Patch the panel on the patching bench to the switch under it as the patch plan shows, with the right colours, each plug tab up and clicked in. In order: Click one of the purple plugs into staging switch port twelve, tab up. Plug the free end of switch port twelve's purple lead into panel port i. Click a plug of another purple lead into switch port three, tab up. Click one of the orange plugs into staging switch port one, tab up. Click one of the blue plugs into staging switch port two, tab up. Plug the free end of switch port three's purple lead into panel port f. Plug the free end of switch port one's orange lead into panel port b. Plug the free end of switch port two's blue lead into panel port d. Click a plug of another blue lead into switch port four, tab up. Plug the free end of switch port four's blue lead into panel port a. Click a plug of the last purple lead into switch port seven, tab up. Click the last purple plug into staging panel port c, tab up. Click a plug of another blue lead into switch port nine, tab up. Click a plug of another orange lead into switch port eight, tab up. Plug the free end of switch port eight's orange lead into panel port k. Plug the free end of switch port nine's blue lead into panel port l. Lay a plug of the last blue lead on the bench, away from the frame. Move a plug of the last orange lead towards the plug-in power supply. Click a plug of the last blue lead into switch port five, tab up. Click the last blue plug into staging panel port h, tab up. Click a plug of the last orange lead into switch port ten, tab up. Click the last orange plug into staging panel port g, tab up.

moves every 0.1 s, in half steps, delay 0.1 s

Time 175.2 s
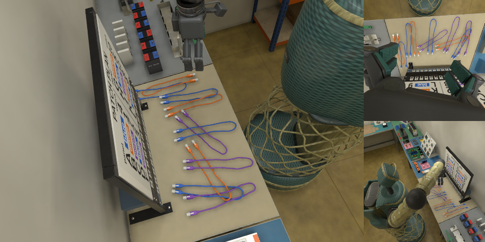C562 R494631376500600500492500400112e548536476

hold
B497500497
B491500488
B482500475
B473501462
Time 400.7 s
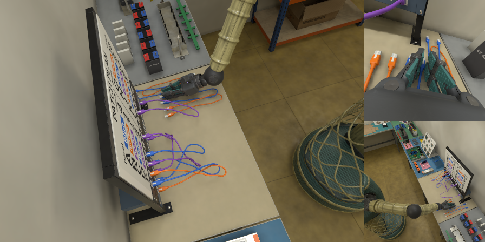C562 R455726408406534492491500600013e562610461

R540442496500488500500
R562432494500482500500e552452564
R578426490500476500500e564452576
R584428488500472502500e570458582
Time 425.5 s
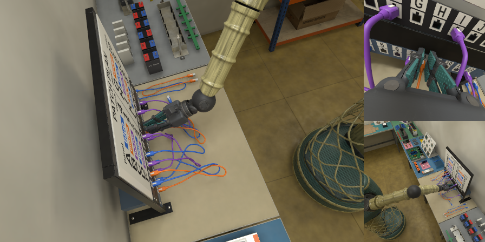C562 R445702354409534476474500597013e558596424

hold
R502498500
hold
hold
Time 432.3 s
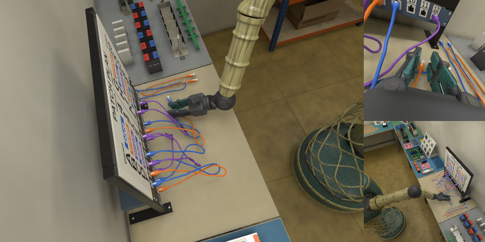C562 R464724383407536504503496600025e557599426

R500508502e498518534
Re498512516
R502500500
hold
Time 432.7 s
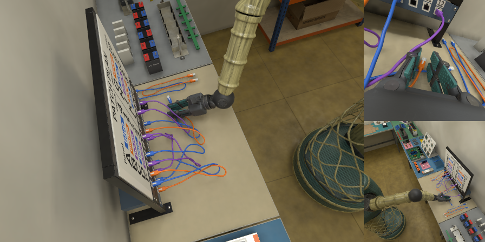C562 R463726384407537502501497600025e556602430

hold
hold
R500500496
R500498496
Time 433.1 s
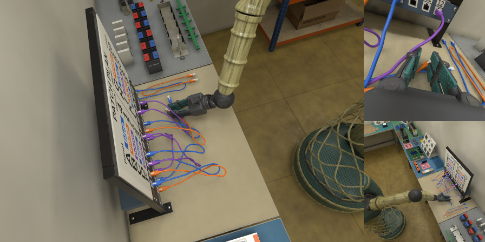C562 R463726384407537502501497600025e556602430

hold
hold
hold
hold
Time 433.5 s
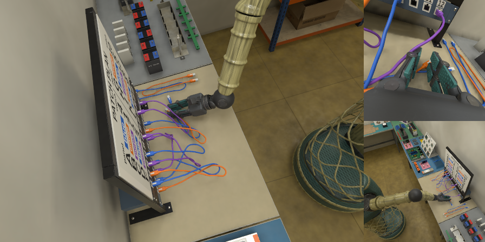C562 R463726384407537502501497600025e556602430

hold
hold
R500500500500506500500
R498500502500516498500
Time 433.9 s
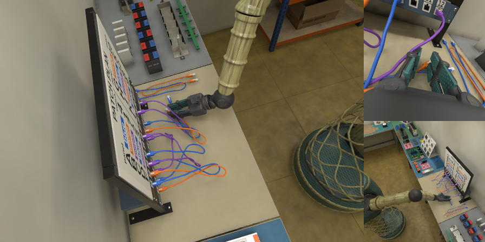C562 R463726384407537502501497600025e556602430

R496498502498530498500
R494498506496542498500
R494500508496546496500e492508442
R492498508496546496500
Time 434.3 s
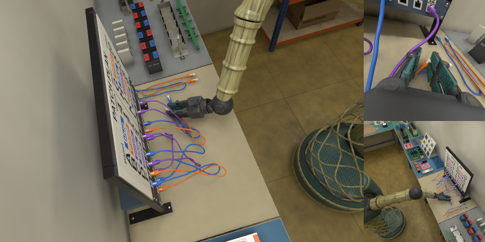C562 R462726385411538523525499597025e554603420

R496498504498536498500
R498500498498522498500
hold
R500498498500504500500
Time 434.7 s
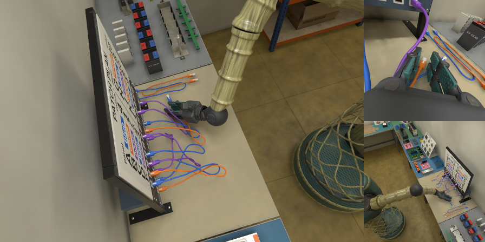C562 R461726386418541541545500589025e554605415

hold
R500498498500502500500
hold
hold
